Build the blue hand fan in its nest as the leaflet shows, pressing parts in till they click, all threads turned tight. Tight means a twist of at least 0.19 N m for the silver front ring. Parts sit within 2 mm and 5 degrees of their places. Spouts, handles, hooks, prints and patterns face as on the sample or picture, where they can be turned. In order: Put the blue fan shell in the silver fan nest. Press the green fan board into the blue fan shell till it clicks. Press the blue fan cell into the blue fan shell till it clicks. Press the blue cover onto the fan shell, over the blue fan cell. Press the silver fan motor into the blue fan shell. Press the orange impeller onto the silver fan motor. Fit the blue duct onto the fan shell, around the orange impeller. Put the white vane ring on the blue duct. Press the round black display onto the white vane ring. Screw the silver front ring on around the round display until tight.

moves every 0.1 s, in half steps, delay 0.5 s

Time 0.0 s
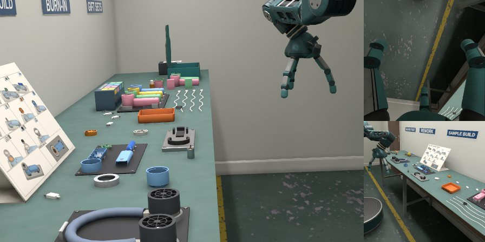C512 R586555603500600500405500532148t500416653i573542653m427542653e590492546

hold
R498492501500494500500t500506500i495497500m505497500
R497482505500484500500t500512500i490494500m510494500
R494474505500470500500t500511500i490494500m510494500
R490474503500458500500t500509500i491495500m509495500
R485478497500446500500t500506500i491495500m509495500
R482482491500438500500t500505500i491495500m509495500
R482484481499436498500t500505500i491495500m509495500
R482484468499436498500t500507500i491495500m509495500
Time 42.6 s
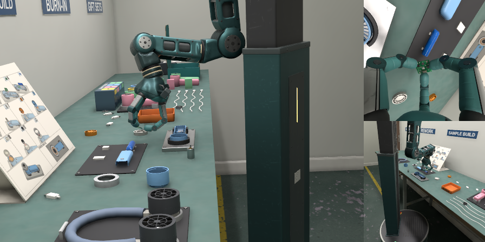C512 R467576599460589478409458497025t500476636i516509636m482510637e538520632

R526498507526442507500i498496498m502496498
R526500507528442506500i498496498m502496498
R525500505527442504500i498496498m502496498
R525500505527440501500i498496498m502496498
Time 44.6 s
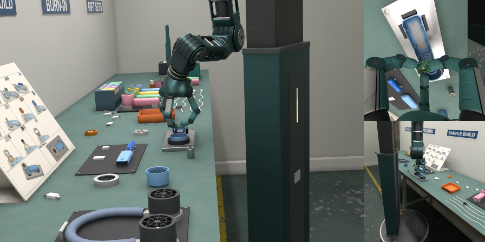C512 R494579604499600499565500424025t500476636i516509636m482510637e537518649

R504508499i498496498m502496498
R506516498500502500500i498496498m502496498
R504516499i498496498m502496498
R502514499t500503498i499497498m502497498
R500508500t500501500i499499500m501499500
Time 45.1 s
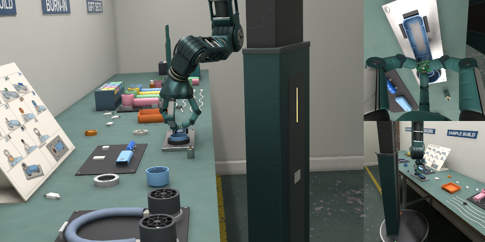C512 R495580604500600500568500426025t500476636i516509636m482510637e537518650

Rt500499500i501500500m499500500
Rt500498500i501501500m498501500
Rt500497500i502501500m497501500
Rt500497500i503502500m497502500
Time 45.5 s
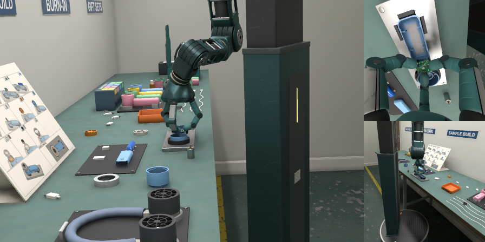C512 R496583604500600500567500426025t500476636i516509636m482510636e537518650

Rt500495501i507504501m494504501
Rt500495501i508505501m494504501
Ri508505501m494503501
Rt500500501i503502500m498501500
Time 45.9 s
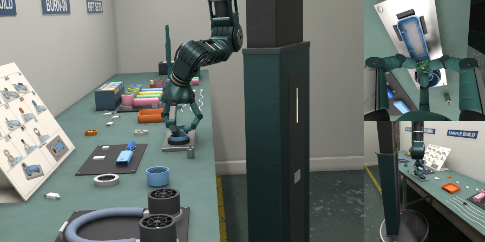C512 R496583604500600500567500426027t500475636i517510636m482511636e537518650

R500500500
Ri498499500m501499500
R500500500t500504500i496498500m504498500
R498490501t500509500i492495500m508495500
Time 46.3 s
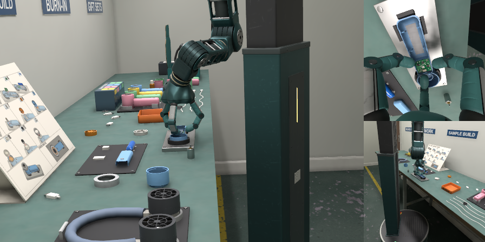C512 R496583604499600500567500426040t500470636i524514637m476514637e537518650

R497482503t500512500i489494500m510494500
Rt500510500i489494500m511494500
R498494501t500508500i495497500m505497500
R500498500t500501500i496498499m505497499
Rt500502500m502499500
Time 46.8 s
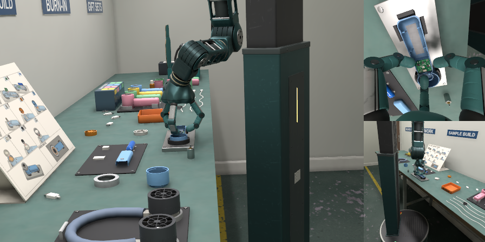C512 R496582604500600500567500426034t500475636i522513637m478512637e537518650

Rt500499500i497499499m502499499
R500506500t500501500i499499500m501500500
R500514500t500503498i496498497m504497497
R499522498500500497500t500509494i489494491m512493491
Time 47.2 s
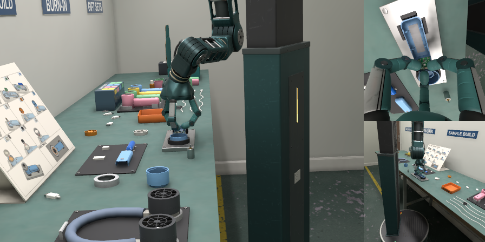C512 R495580604500600500567500426012t500485636i512507637m488507636e537518650

R499524498t500501499i498499499m502499499
R500524500500500500500t500499502i503502503m497502503
R501528502m495503505
R501532502t500497504m494504506
Rm493504507
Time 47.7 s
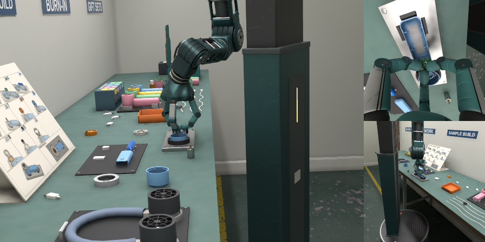C512 R495582604500600500567500426006t500487635i509505635m491505635e537518649

Rt500499502i501501503m498501503
Rt500503499i496498499m504498499
Rt500508496i490494495m510494495
R501520502t500511494i486492492m514492491
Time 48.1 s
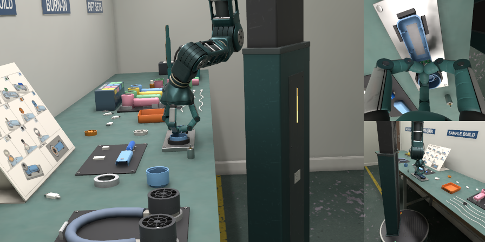C512 R495584604499600499567500426001t500490633i507504631m494504631e537518649

R501504502t500513492i484491489m516491488
R501488502t500510494i486492491m514492490
R501476502t500498500i497498497m503498497
R492468496502494499500t500485503i512507502m488507502
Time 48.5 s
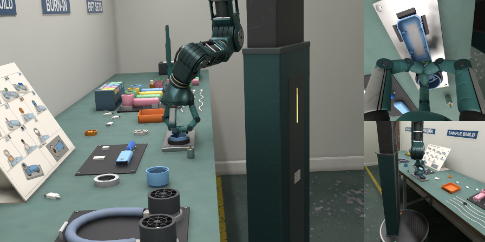C512 R495584604499600499567500426000t500490632i507504630m493504630e537518649

R474472488500480500500t500478505i518511504m481511504
R453480477500466500500t500481505
R432490468500454500500t500490502
R416498460500444500500t500497500
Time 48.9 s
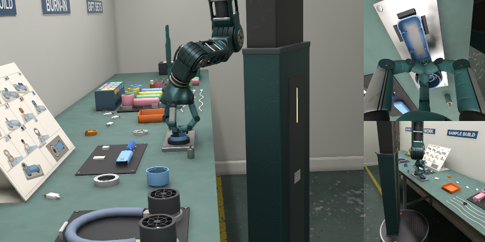C512 R495583604500600500567500426000t500493633i507504632m494504633e537518649

R410504457500440500500t500500499
R413508460500440503500t500500499
R421512464500446503500
R436516470498456501500
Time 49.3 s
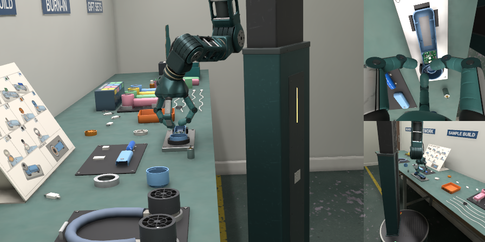C512 R488578601501600500579499438037t500472637i522513636m477513636e537519644

R457520479498470501500
R476518489498482501500
R491510495
hold
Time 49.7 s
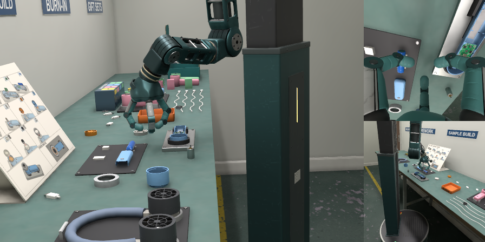C512 R470579592501600501597499476041t500471637i525514636m475514637e532521634

hold
hold
R503516500
R504530499t500503500i498499500m503499500
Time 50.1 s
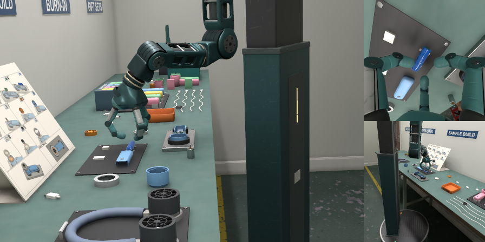C512 R462582588501600500600499496041t500471636i525514636m475514637e529521631

R504532499t500509500i493496500m507496500
R502524499t500512500i490494500m511494500
R500514500t500511500i490494500m510494500
R500506500t500498499i499500499m501499498
